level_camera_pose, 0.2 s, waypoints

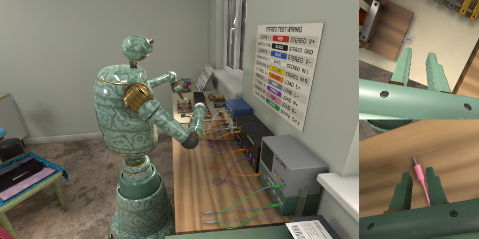R 6 650 1160, -42 91 0, 2 1 100, 23. L -17 547 1684, 38 92 11, 25 1 -97, 23. Base. Camera 707, -3 41 91, 100 7 0
R502662540458591500502501600023 L496637671538592511525501403023 B500500500

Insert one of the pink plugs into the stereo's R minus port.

R501665540458591496491501600023
